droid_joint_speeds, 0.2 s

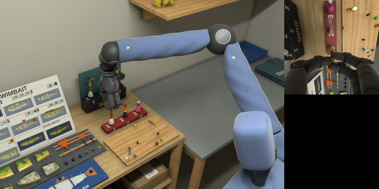R joints 135 2 -122 81 -69 49 -13, 790 109 1030, 0 -1 -100, -100 3 0, 0, tips 0 -11 159, 15 13 161, -15 1 157. Torso joints 441. Base. Camera -211 671 1937, 65 -49 -59, -57 -82 5

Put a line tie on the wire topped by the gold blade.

[-0.02, 0.01, 0.00, 0.01, 0.01, -0.03, 0.01, 1.00, 0.000, 0.005, -0.003, 0.000, -0.005, -0.003, 0.000, 0.000, 0.000, 0.000, 0.000, 0.000, 0.00]
